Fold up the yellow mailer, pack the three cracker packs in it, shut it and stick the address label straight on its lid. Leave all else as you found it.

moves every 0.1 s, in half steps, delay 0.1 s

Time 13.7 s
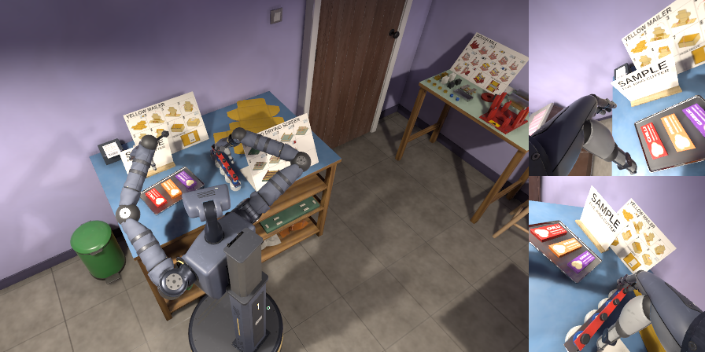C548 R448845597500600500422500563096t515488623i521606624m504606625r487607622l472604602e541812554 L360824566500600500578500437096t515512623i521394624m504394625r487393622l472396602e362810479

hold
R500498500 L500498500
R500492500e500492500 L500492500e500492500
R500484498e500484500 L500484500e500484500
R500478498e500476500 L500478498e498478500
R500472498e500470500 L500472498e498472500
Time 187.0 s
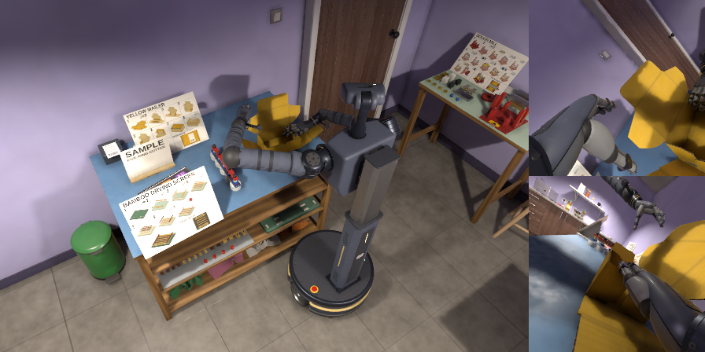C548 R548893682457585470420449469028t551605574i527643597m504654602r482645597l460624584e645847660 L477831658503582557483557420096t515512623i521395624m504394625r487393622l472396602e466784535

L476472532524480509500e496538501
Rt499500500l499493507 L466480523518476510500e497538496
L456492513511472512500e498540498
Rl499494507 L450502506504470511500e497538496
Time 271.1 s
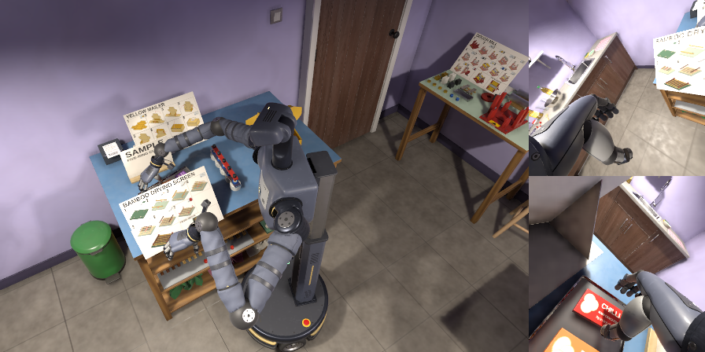C548 R357874567500600500427500431070t515504624i521589626m504589625r488590622l472589609e445805608 L427802432500600499600500497069t515495624i521411625m504411625r487410622l473411609e484799373

R496548493
R496564491
R497558496
R500546500
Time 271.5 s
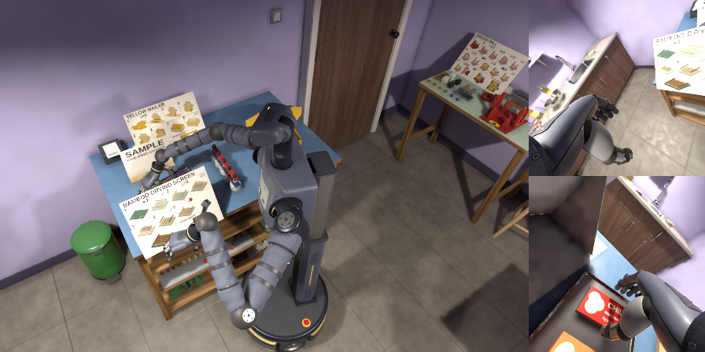C548 R356884566501600500427501431070t515504624i521589626m504589625r488590622l472589609e444809605 L427802432500600499600500497069t515495624i521411625m504411625r487410622l473411609e484799373

R502538502
R500528500
hold
hold
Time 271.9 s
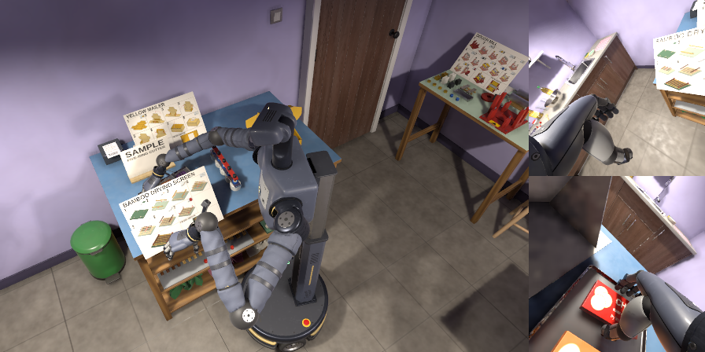C548 R356892566500600500427500431070t515504624i521589626m504589625r488590622l472589609e443814601 L427802432500600499600500497069t515495624i520411625m504411625r487410622l473411609e484799373

hold
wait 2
Rt500504500i500497500m500496500r500496500l500496500
Rt500505500i500496500m500495500r500495500l500494500
Rt500505500i500496500m500495500r500495500l500494500
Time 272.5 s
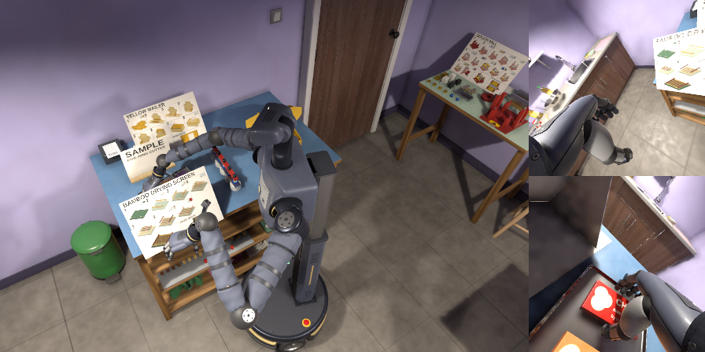C548 R356892566500600500427500431065t515506624i521587626m504586625r488587622l473585609e443814601 L427802432500600499600500497069t515495624i521411625m504411625r487410622l473411609e484799373

Rt500504500i500496500m500495500r500495500l500495500
Rt500504500i500496500m500495500r500495500l500494500
Rt500504500i500496500m500495500r500495500l500494500
Rt500504500i500495500m500495500r500495500l500494500
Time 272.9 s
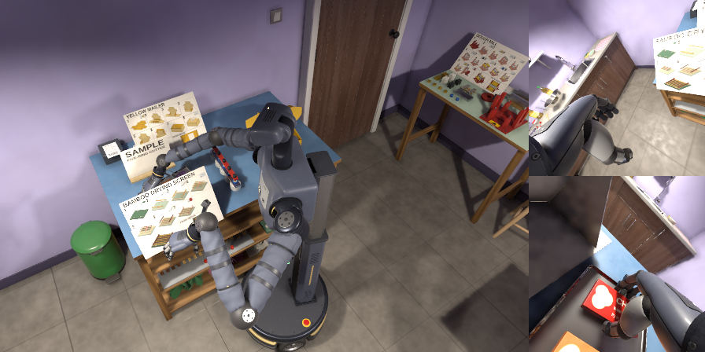C548 R356892566500600500427500431056t515510624i521582626m504581625r488581622l473578609e443814601 L427802432500600499600500497069t515495624i521411625m504411625r487410622l473411609e484799373

Rt500499500i500495500m500501500r500495500l500494500
Ri500495500m500501500r500501500l500494500
Rt500506500i500499500m500499500r499500500l500502500
Rt500514499i500498499m500496499r500499500
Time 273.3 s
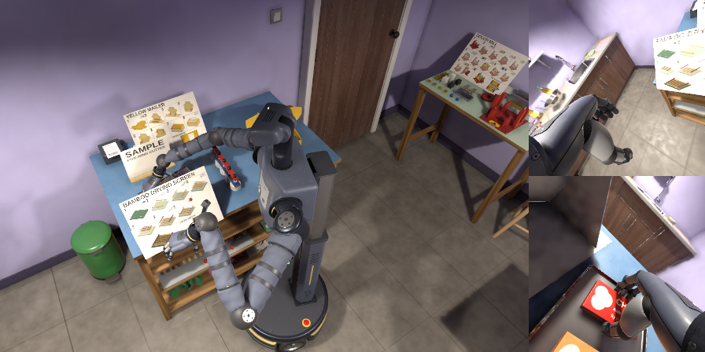C548 R356892566500600500427500431056t515508624i521579626m504581625r488580622l472572609e443814601 L427802432500600499600500497069t515495624i521411625m504411625r487410622l473411609e484799373

Rt501519498i500495499m500495499l500505500
Rt500516498i500493499
Rt500515498i500491499m500494499l500499500
Rr500497499
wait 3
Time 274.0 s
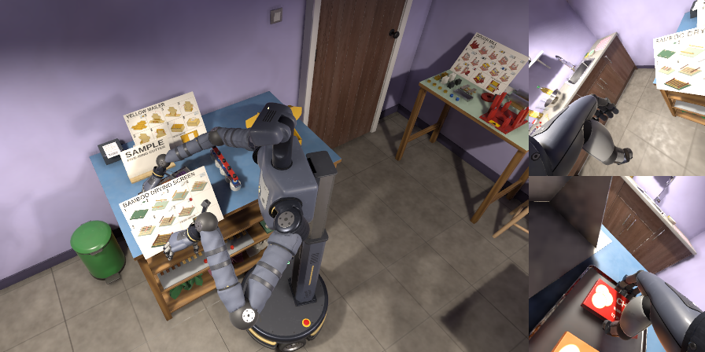C548 R356892566500600500427500431053t516512624i521579625m504579625r487579621l472575609e443814601 L427802432500600499600500497069t515495624i520411625m504411625r487410622l473411609e484799373

R500496500
R500480500
R502462502
R510448510500502500500
R523444524498504500500
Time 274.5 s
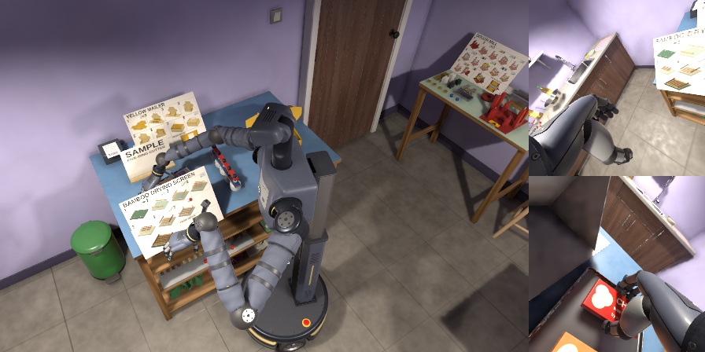C548 R356886566500600500427501431053t516511624i521579625m504579625r487579621l472575609e445810605 L427802432500600499600500497069t515495624i521411625m504411625r487410622l473411609e484799373

R541450543498508500500e541454561
R554462552500510500500
R538478537500508500500
hold
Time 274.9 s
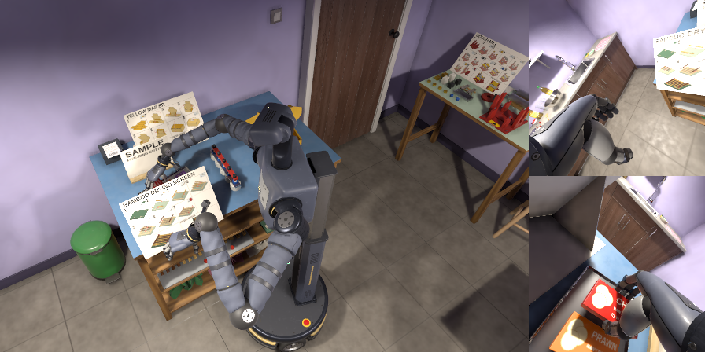C548 R365877576499600500423500436053t516511624i521579625m504579625r487579621l472575609e454802617 L427802432500600499600500497069t515495624i521411625m504411625r487410622l473411609e484799373

hold
hold
hold
Rt499516498r500498500
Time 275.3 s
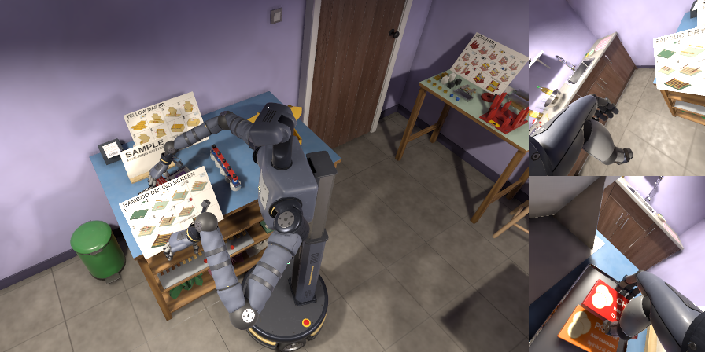C548 R365877576500600500423500436053t516511624i521579625m504579625r487579621l472575609e453802617 L427802432500600500600500497069t515495624i521411625m504411625r487410622l473411609e484799373

R502498502
R502498502
hold
hold
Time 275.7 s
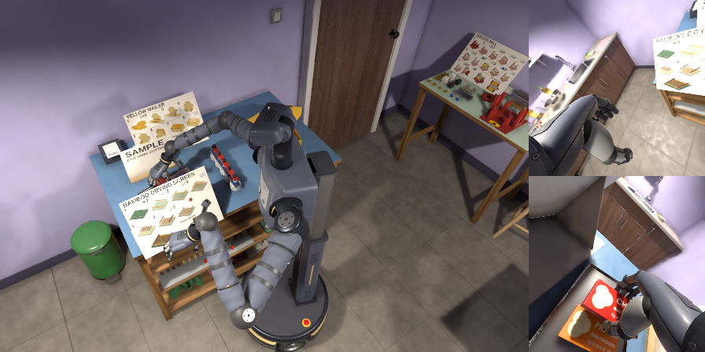C548 R366876576500600500423500436053t515512624i521579625m504579625r487579621l472575609e454802617 L427802432500600499600500497069t515495624i521411625m504411625r487410622l473411609e484799373

hold
hold
R523510524
R543520542
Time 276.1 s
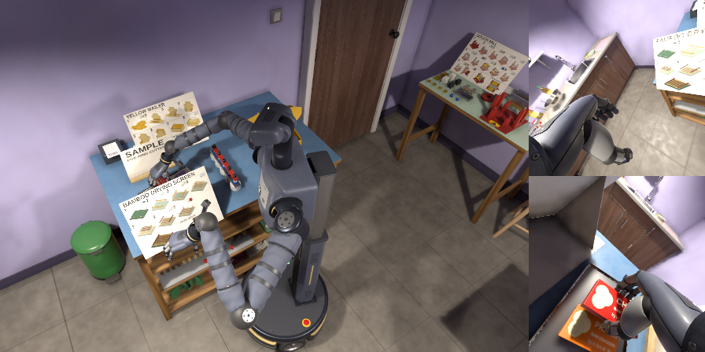C548 R366877576500600500423500436053t515512624i521579625m504579625r487579621l472575609e454802617 L427802432500600499600500497069t515495624i521411625m504411625r487410622l473411609e484799373

R541530541
R526534525
R513534512
R502528502
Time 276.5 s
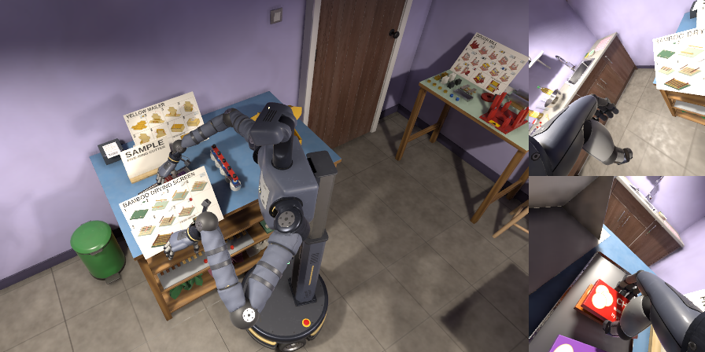C548 R374884584500600500423500436053t515512624i521579625m504579625r487579621l472575609e459802620 L427802432500600499600500497069t515495624i521411625m504411625r487410622l473411609e484799373

R500514500
hold
hold
hold
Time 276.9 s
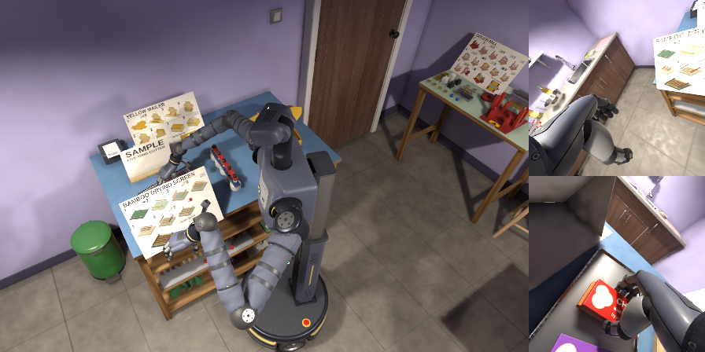C548 R374886584500600500423500436053t515512624i521579625m504579625r487579621l472575609e459803620 L427802432500600499600500497069t515495624i520411625m504411625r487410622l473411609e484799373

R500500500
hold
Rt500508500i500496500m500497500r500499500
Rt500499500i500499500m500499500r500499500
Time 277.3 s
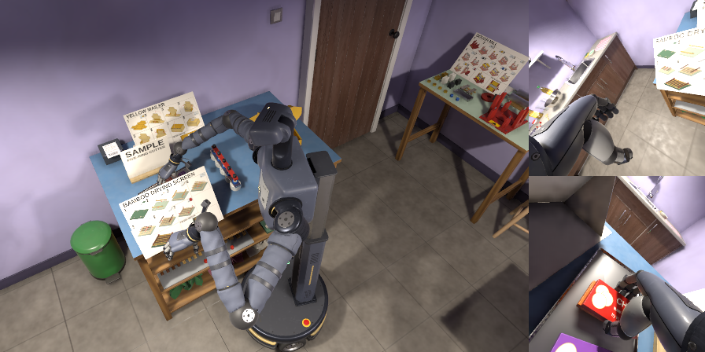C548 R374886584500600500423500436053t515511624i521580625m504579625r487579621l472575609e459803620 L427802432500600499600500497069t515495624i521411625m504411625r487410622l473411609e484799373

Rt500498500i500502500m500502500r500502500l500502500
Rt500498500i500503500m500503500r500503500l500503500
Rt500497500i500504500m500504500r500505500l500505500
Rt500494500i500508500m500508500r500509500l500511500
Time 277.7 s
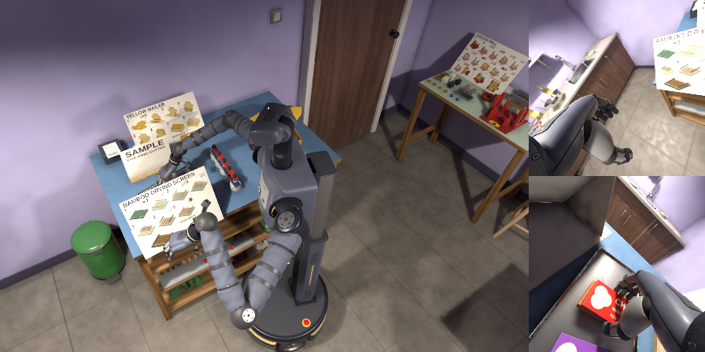C548 R374886584500600500423500436058t515509624i521582625m504582625r487582621l472577609e459803620 L427802432500600499600500497069t515495624i521411625m504411625r487410622l473411609e484799373

Rt500495500l501510500
Rt500498500
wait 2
Rl500501500
hold
Rl500501500
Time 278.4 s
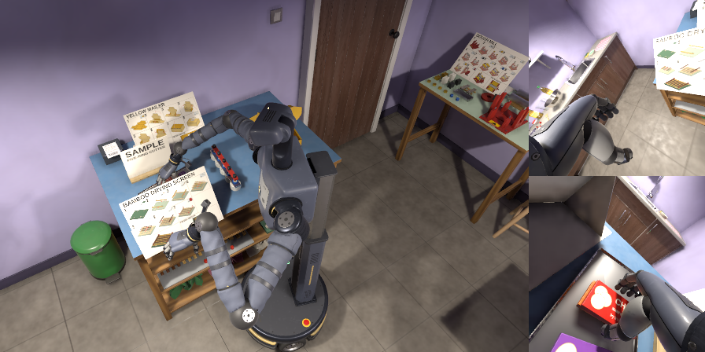C548 R374886584500600500423500436070t515504624i521589625m504589625r487590621l473589609e459803620 L427802432500600499600500497069t515495624i521411625m504411625r487410622l473411609e484799373

Rl499502499
R500506500
R500516500
R500522498
R500524498
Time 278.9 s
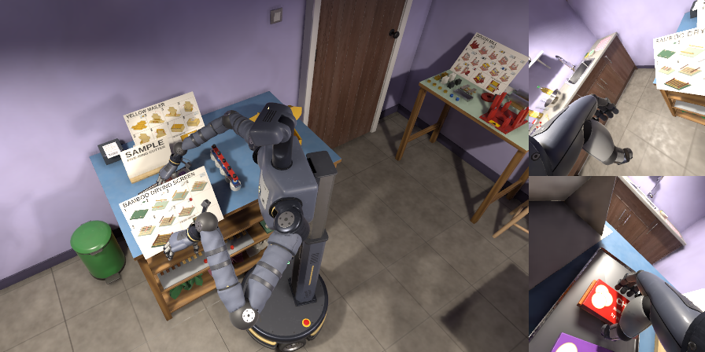C548 R374888584500600500423500436070t515504624i521589625m504589625r487590621l473588610e459805619 L427802432500600499600500497069t515495624i521411625m504411625r487410622l473411609e484799373

R500518500
hold
hold
hold
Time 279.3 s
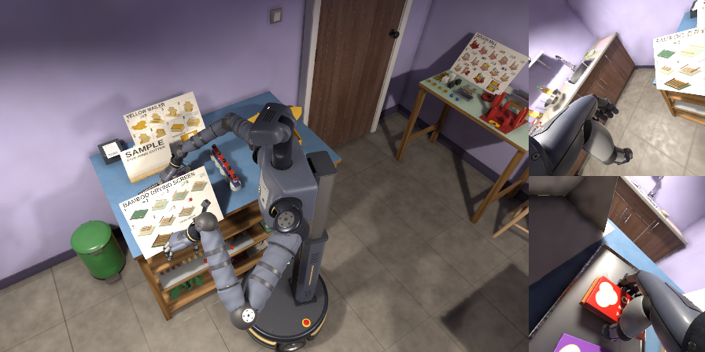C548 R374891584500600500423500436070t515504624i521589625m504589625r487590621l473588610e458806618 L427802432500600499600500497069t515495624i521411625m504411625r487410622l473411609e484799373

R500500500
hold
R500502498
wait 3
Rt500505500i500494500m500495500r500495500l499498500
Rl499498500
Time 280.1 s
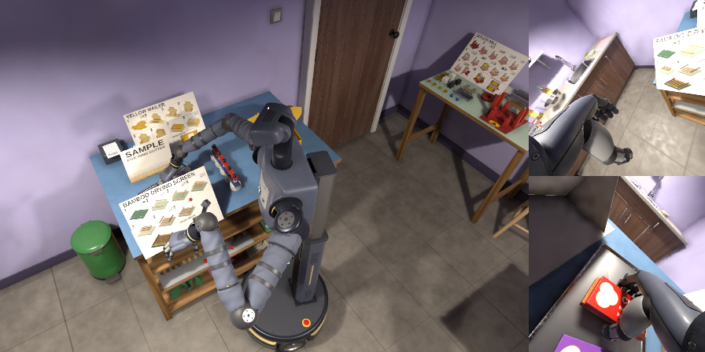C548 R374892584500600500423500436068t515505624i521588625m504588625r487589622l473587610e458806618 L427802432500600499600500497069t515495624i520411625m504411625r487410622l473411609e484799373

Rt500505500m500495500r500495500l499499499
Rt500505500i500495500m500495500r500495500l500502499
Rt500505500i500495500m500495500r500495500l499503498
Ri500495500m500495500r500495500l499506498
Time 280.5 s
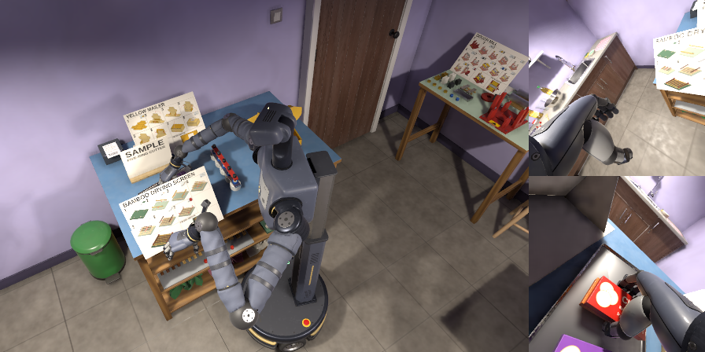C548 R374892584500600500423500436057t515510624i521582625m504583625r487583622l473582611e458806618 L427802432500600499600500497069t515495624i521411625m504411625r487410622l473411609e484799373

Rt500502500i500499500m500499500r500495500l499508498
Rt500508500i500497500r500499500
Rt500514499i500495500m500498499r500499500
Rt500516498i500494499m500497499
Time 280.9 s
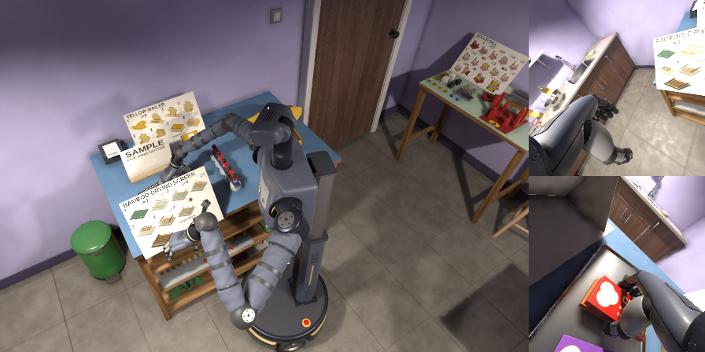C548 R374892584500600500423500436055t516511625i521581625m504581626r487580622l472589609e458806618 L427802432500600499600500497069t515495624i521411625m504411625r487410622l473411609e484799373

Rt500516498i500492499m500495499
Ri500491499
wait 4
R500490500
R500472500
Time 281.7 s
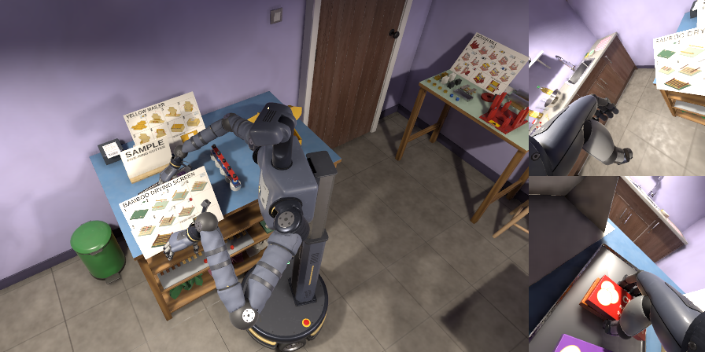C548 R374891584500600500423500436053t516513624i521581625m504581625r487581622l472590609e458806618 L427802432500600499600500497069t515495624i521411625m504411625r487410622l473411609e484799373

R503454504
R513442512500496500500
R530442525500492500500
R550452543500488500500
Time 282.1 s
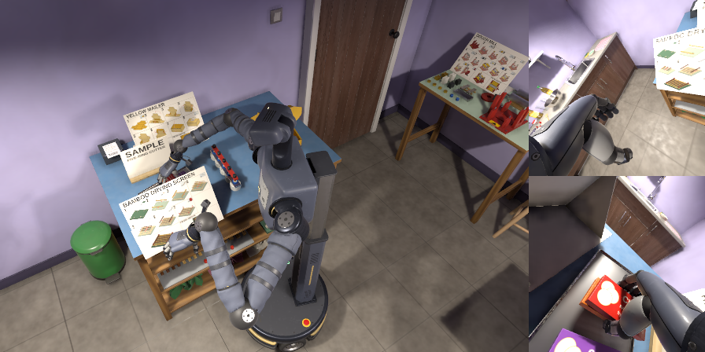C548 R377880587500600500425500434053t516513624i521581625m504581625r487581622l472590609e462798623 L427802432500600499600500497069t515495624i520411625m504411625r487410622l473411609e484799373

R547470541500488500500
R525486521
hold
R498500498500498498500
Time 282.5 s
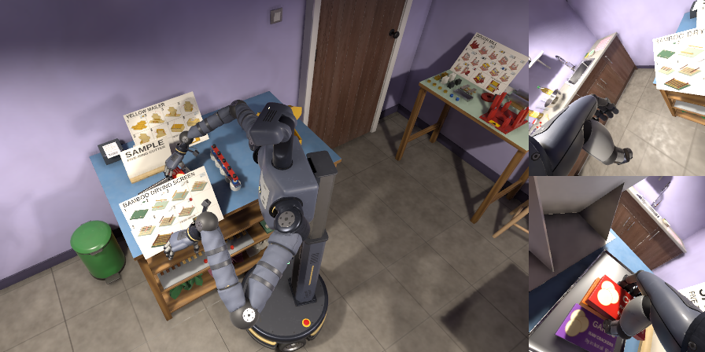C548 R383876592499600500428500430053t516513624i521581625m504581625r487581622l472590609e467793627 L427802432500600499600500497069t515495624i521411625m504411625r487410622l473411609e484799373

hold
hold
R527510523
R547522541
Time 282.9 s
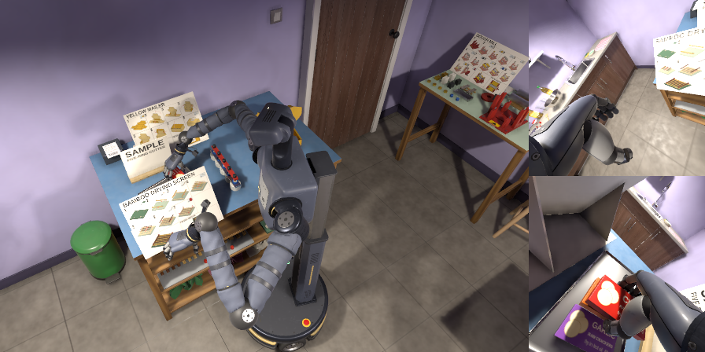C548 R383876592500600500429500430053t516513624i521581625m504581625r487581622l472590609e467793626 L427802432500600499600500497069t515495624i520411625m504411625r487410622l473411609e484799373

R543530538
R527534523
R513532512
R503526504
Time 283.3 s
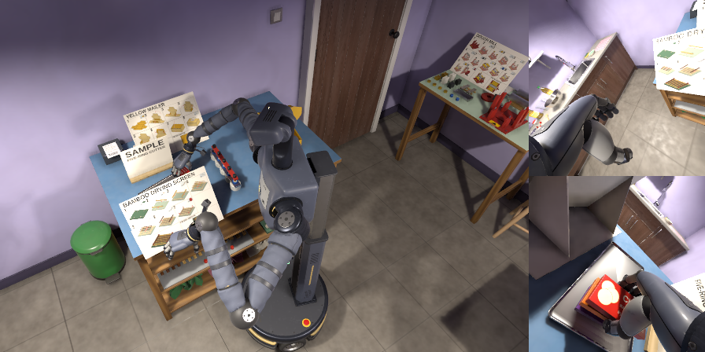C548 R391884600500600500429500430053t516513624i521581625m504581625r487581622l472590609e471791628 L427802432500600499600500497069t515495624i521411625m504411625r487410622l473411609e484799373

R502514498
Rt499514498m501495499r501497500
hold
R500498500
